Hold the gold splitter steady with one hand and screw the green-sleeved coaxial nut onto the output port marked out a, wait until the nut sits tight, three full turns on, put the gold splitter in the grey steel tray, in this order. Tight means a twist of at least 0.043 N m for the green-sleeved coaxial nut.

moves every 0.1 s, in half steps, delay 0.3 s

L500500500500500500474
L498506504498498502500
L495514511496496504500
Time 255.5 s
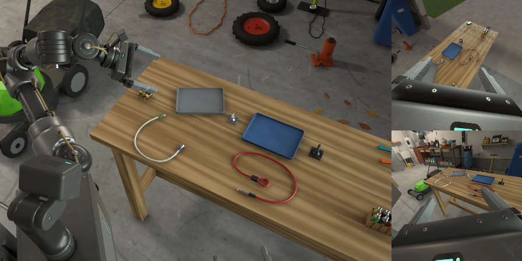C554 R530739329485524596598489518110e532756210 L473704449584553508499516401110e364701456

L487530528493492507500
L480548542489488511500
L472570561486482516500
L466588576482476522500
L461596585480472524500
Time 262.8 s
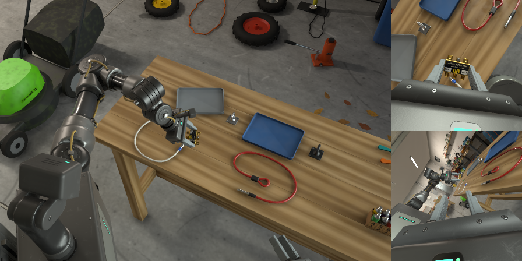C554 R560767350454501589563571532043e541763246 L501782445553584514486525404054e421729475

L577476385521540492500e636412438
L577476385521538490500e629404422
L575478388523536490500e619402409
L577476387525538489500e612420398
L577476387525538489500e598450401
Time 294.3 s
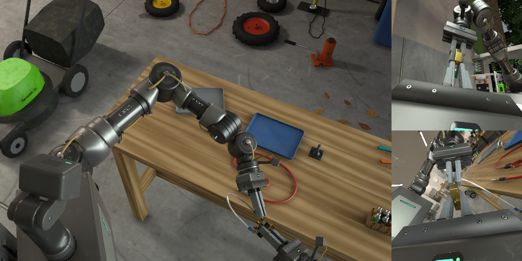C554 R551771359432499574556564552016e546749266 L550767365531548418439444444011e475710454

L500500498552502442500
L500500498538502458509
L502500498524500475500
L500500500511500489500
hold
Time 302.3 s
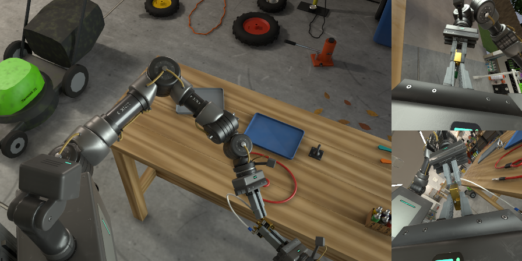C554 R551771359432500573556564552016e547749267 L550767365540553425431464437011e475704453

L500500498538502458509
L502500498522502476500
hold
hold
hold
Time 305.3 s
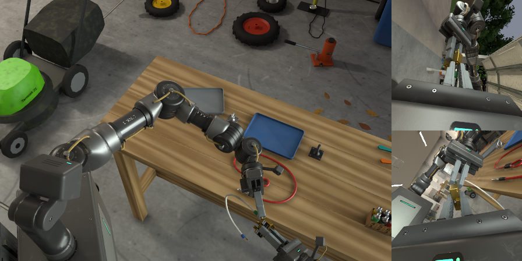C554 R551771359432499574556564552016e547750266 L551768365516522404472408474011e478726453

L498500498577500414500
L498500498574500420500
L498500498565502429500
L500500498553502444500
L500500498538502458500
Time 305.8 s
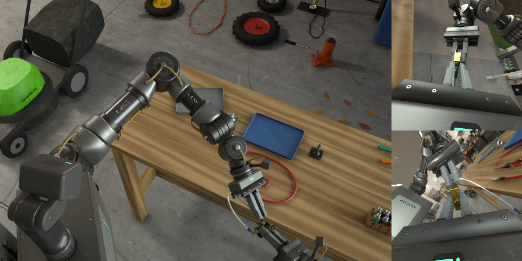C554 R551771359432500573556564552016e547749267 L551767365544555429429473435011e476703452

L500500498522500476500
hold
hold
L500500498500502500500
Le502494496
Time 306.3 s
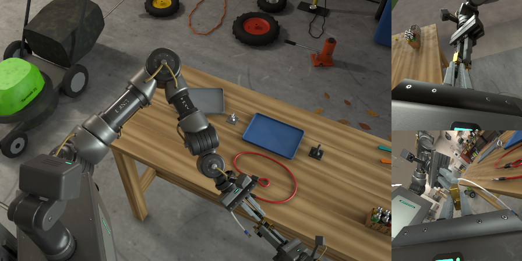C554 R551771359432500574557564552016e547750266 L550767365569554452430533437011e478698449

hold
L500500498
hold
L500500498500500500509
hold
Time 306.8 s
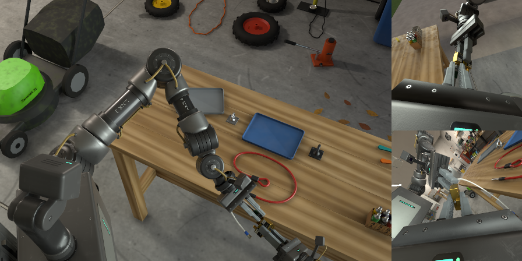C554 R551771359432500574557564552016e547750266 L550767365570554452430535437011e478697448

hold
hold
hold
L500500500489500511500
L500500502475500529500
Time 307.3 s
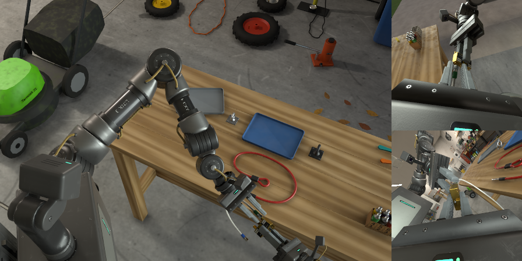C554 R551771360432500574557564552016e547750266 L550767364570554453430535437020e478697448

L502500502453500551500
L502500502435500571500
L502500504423500586500e496556521
L502500504417500593500
L502500502413502595500
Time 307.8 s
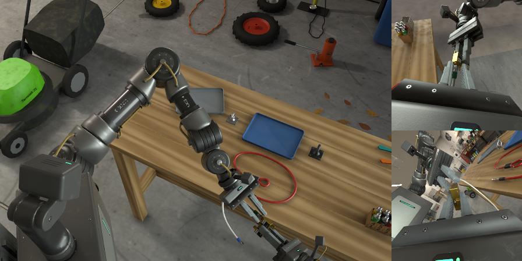C554 R551771359432500574557564552016e547750266 L550767364560557443426511433020e477699450

L500502500411502596500
L498504502415500593500
L498504502417500591500
L498502500429500576500
L500502500448500558489
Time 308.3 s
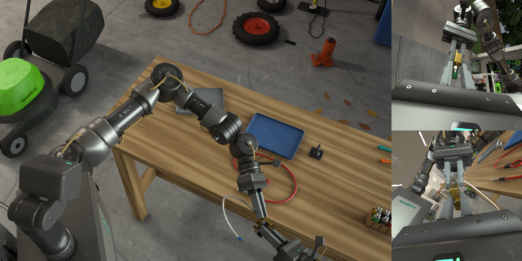C554 R551771360432500574557564552016e547750266 L551767365518529406463413466020e478729453

L500500498467500534500
L500500498485500514500
hold
hold
L500500498507500491497
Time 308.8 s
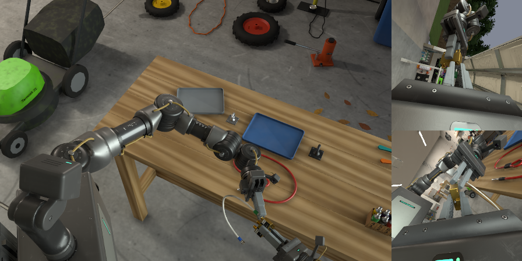C554 R551771360432500574557564552016e547750266 L551768365513492401512401510011e475752450

L500500498518500480500
L498498498534500462500
L498498498549500447500
L498498496561500431500e512366515
L498498496570500420500
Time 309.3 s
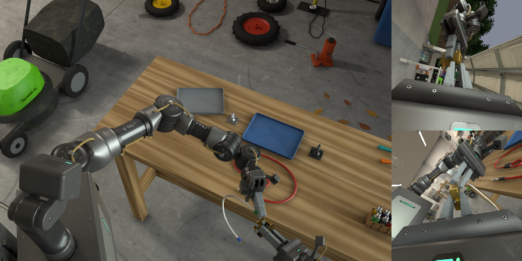C554 R551771359432500574557564552016e547750266 L551768365512494401507400506011e476750450

L498498496576500416500
L498498496577502414500
L498498498577502414500
L498500498579502413500e494404483
L498500498574500420500
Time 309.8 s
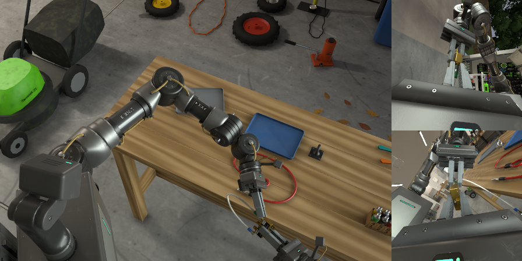C554 R551771359432499573556564552016e546750266 L551768365523536410453423457011e477719453

L498500498565500429500e506466483
L500500498552502442500e509500491
L500502498538502458509
L502502498522502476500
hold
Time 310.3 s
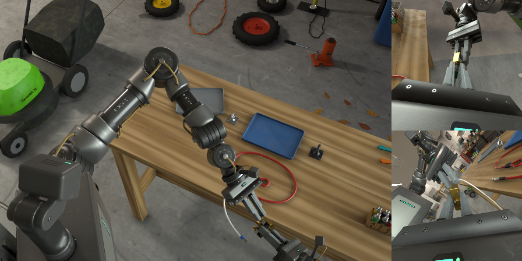C554 R551771359432500573556564552016e547749267 L550767365558557442426507433011e476699450

L500498498
hold
L500498500489500511500
L502500500475500527500
L502500502455500551500
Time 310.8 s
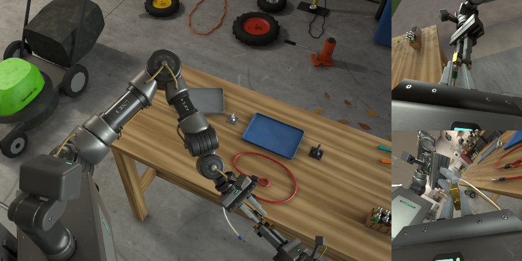C554 R551771359432500574557564552016e547750266 L550767365569554452430535438020e478700449

L502500502435500573500e490526517
L502500502423500586500
L502500502415500593500
L500502502413500595500
L500502502413502595500
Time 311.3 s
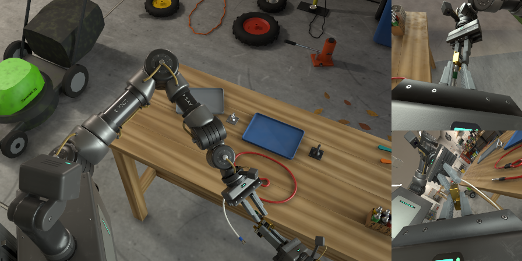C554 R551771359432500574557564552016e547750266 L551767365548556433427483434020e476706453

L498502500415502595500
L498502500417502591500
L498504500429500576500
L498504500446500558489
L500500498467500534500
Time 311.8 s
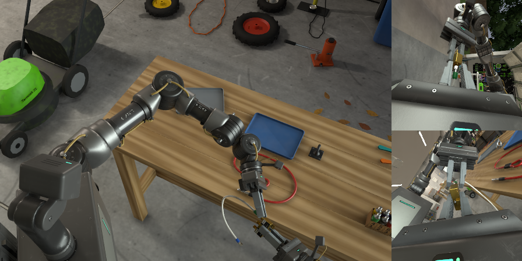C554 R551771360432500574557564552016e547750266 L551768365516523404470408473020e478730453

hold
L500500498496500504497
hold
L500500498509500491497
L500500498520498478500
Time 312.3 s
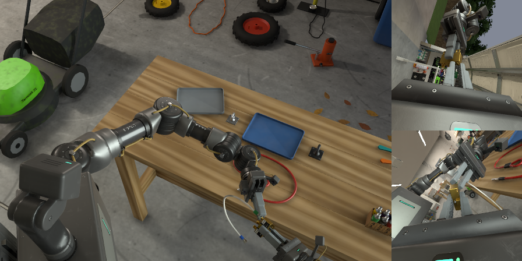C554 R551771360432500574557564552016e547750266 L551768365512490401513401512011e475754449

L500498498534498460500
L498498498549500447500e512394519
L498498496563500431500
L498498496572500420500
L498498496577500414500
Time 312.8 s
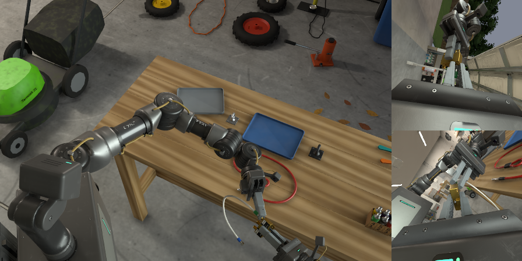C554 R551771359432500574556564552016e547750266 L551768365513504401495400496011e477741452

L498498498579502411500e490366499
L498500498579502413500
L498500498579500411500
L498500498576500418500
L498500498567500427500
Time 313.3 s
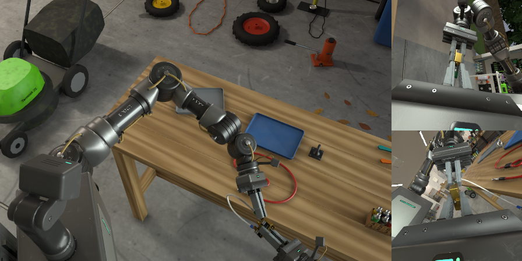C554 R551771359432500574556564552016e547750266 L551767365529545416442438447011e476714454

L500500498554502442500e518478478
L502502498538502458500
L502502498524500475500
hold
L502502498502500498500
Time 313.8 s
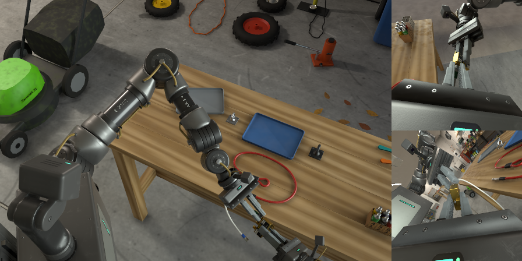C554 R551771359432501573557563552016e547749266 L550767365565556448428523434011e477699450

L502502498
hold
hold
hold
hold
